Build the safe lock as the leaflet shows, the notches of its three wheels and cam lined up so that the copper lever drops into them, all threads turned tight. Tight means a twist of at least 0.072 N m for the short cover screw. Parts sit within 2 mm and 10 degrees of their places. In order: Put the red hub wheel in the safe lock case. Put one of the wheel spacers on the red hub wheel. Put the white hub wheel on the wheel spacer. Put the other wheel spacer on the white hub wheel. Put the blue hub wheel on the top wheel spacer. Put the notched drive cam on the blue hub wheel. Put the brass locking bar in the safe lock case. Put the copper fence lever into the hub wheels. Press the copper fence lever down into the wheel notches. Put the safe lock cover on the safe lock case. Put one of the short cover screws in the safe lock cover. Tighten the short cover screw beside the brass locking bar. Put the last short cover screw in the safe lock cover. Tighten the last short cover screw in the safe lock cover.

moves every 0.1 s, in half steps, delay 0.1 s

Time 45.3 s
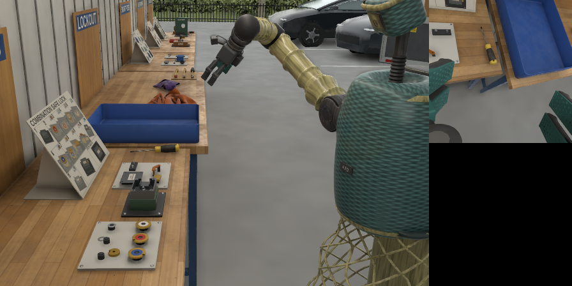C520 R502579659453578541544481588112e565553749

hold
B500500502
B500500509
R500500498 B500500517
B500500526
B500500535
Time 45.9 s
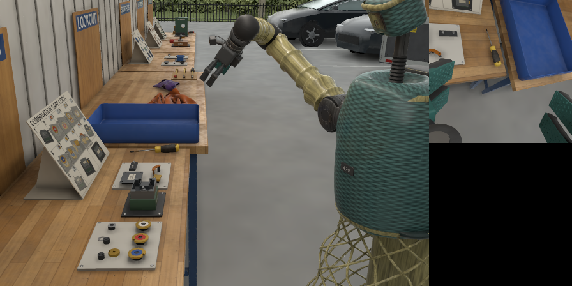C520 R499579654452578539541481589112e561553746

R501500496 B500500542
B500500549
B500500556
R500498498 B500500562
R499498496 B500500568
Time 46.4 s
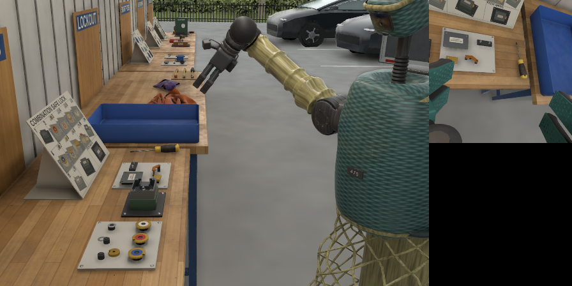C520 R493579628446578531526481595112e537553728

B500500573
B500500576
B500500578
B500500581
B500500582
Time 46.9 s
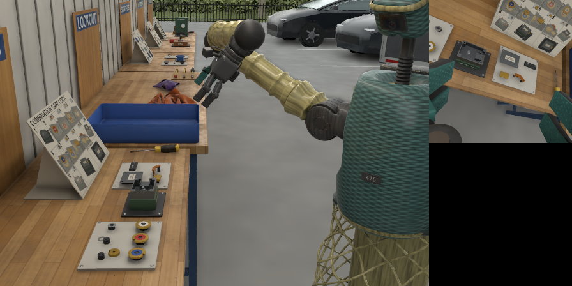C520 R491579577439578513496481598112e506552691

B500500582
B500500581
B500500578
B500500576
B500500572
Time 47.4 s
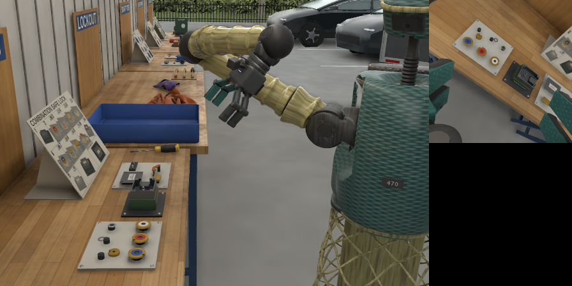C520 R506579529438578494467480592112e485552641

B500500568
B500500563
B500500556
B500500550
R501500502 B500500543
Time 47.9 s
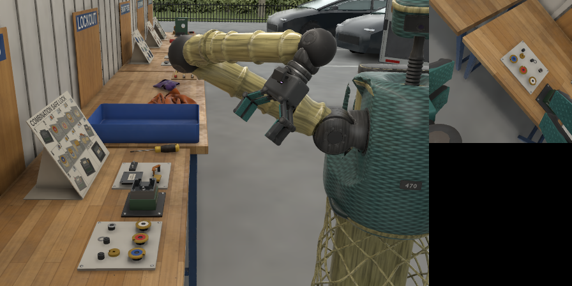C520 R527579495441578480446480582112e480552598

B500500535
R499500503 B500500526
B500500517
R499498503 B500500509
hold
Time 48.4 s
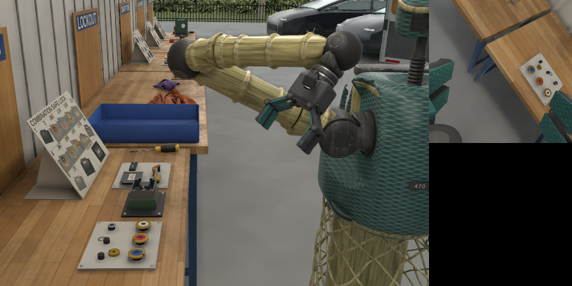C520 R538579483444578474437480575112e481553577

hold
hold
B503500500
B509500500
B518500500
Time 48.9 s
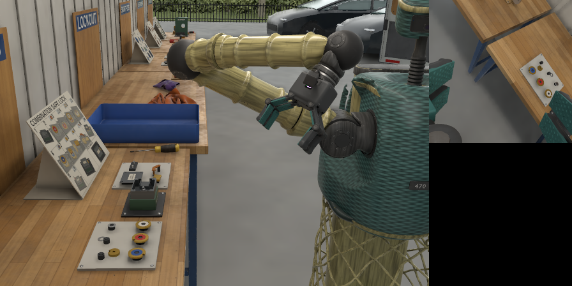C520 R538579482444578473437481575112e481553576

B528500500
B537500499
B544500499
B551500500
B557500500
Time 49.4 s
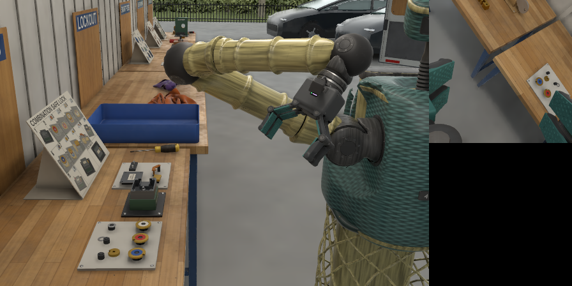C520 R538579463444578473437481575112e481553559

B562500500
B565500500
B568500499
B569500499
B569500500
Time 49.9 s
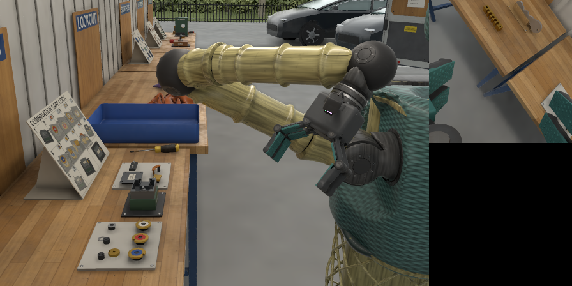C520 R536579428444578473437481575112e480553525

B566500500
B563500500
B559500500
B553500500
B546500500
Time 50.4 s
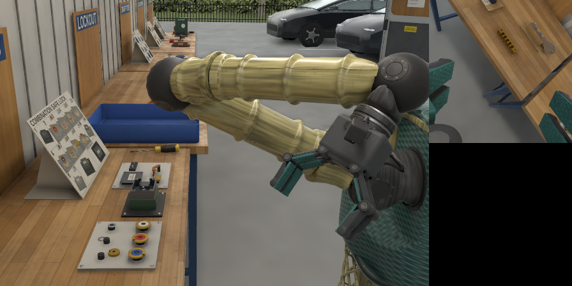C520 R535579396444578473437481575112e478553490

B539500500
B531500500
B521500500
B512500500
B504500498
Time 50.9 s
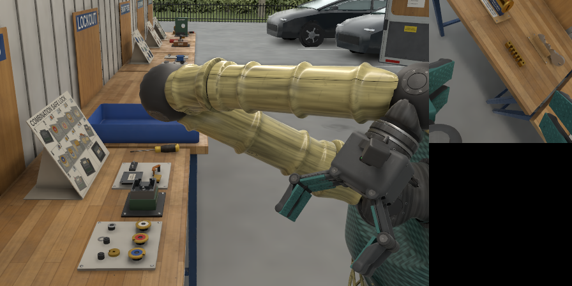C520 R535580376444578474437480575112e478553471

B500500493
B499500484
B500500475
R499500503 B500500466
B499500457
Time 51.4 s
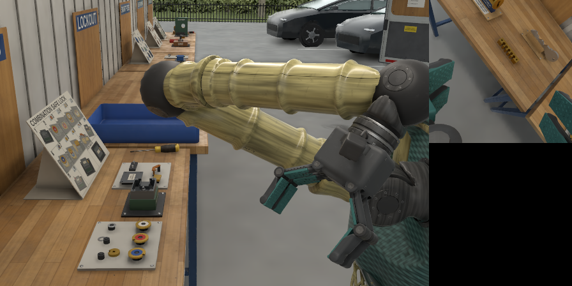C520 R528579383442578477442480579112e477553478

B499500450
B500500443
R501498502 B500500437
B500500432
B500500427
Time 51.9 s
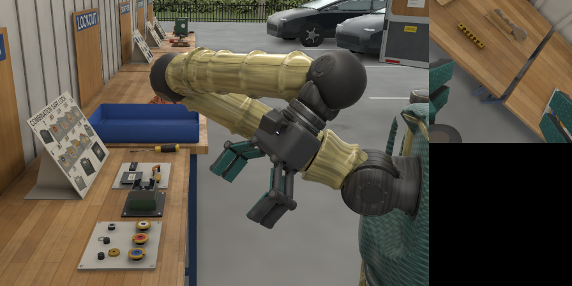C520 R508579412439578489460481589112e477554513

B500500423
B500500421
B500500420
B500500419
B500500420
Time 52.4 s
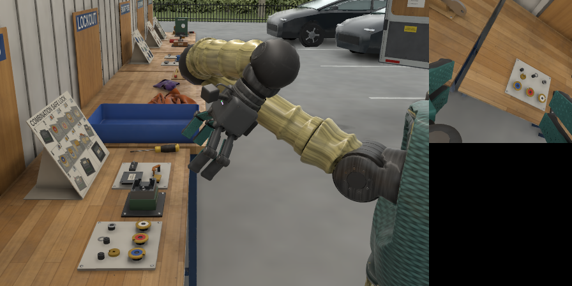C520 R490579458438578508488481597112e491554562

B500500422
B500500424
B500500426
B500500432
B500500437
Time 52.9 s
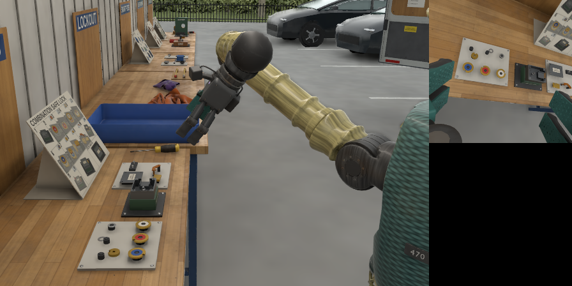C520 R487579506443578525516481597112e518554606

B500500444
B500500450
R501500498 B500500457
B500500466
R499500496 B500500475
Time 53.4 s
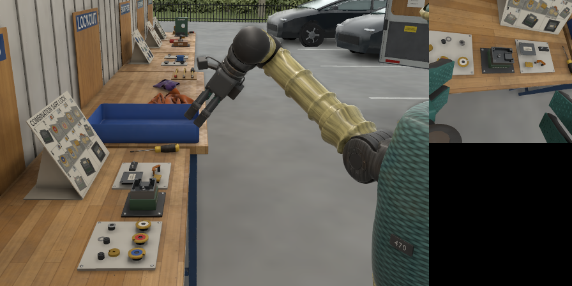C520 R493579537449578536535481592112e545554631

B500500483
R501498496 B500500492
hold
hold
R500500498
